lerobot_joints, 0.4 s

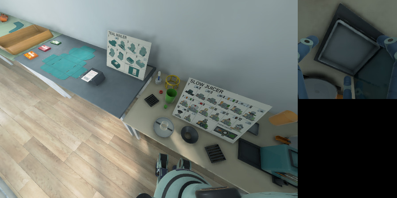R joints 72 59 62 11 56 -155, 161 -627 798, -1 0 -100, 23 97 0, 119, tips 0 -67 147, 59 34 147, -58 34 147. Torso joints 228. Base. Camera 42 226 1462, 52 12 -85, 23 -97 0
{"j1.pos": 72.4, "j2.pos": 59.3, "j3.pos": 61.8, "j4.pos": 10.7, "j5.pos": 56.4, "j6.pos": -154.5, "grip.pos": 84, "thumb_x.pos": 0.0, "thumb_y.pos": -67.0, "thumb_z.pos": 147.0, "index_x.pos": 58.7, "index_y.pos": 34.0, "index_z.pos": 146.6, "middle_x.pos": -58.5, "middle_y.pos": 33.9, "middle_z.pos": 146.6, "t1.pos": 228.2, "forward.pos": 0.0, "left.pos": 0.0, "turn_left.pos": 0.0}

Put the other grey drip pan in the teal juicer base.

{"j1.pos": 72.7, "j2.pos": 57.6, "j3.pos": 61.8, "j4.pos": 10.5, "j5.pos": 58.1, "j6.pos": -154.4, "grip.pos": 84, "thumb_x.pos": 0.0, "thumb_y.pos": -67.1, "thumb_z.pos": 147.0, "index_x.pos": 59.0, "index_y.pos": 34.0, "index_z.pos": 146.7, "middle_x.pos": -58.1, "middle_y.pos": 33.8, "middle_z.pos": 146.7, "t1.pos": 228.2, "forward.pos": 0.0, "left.pos": 0.0, "turn_left.pos": 0.0}
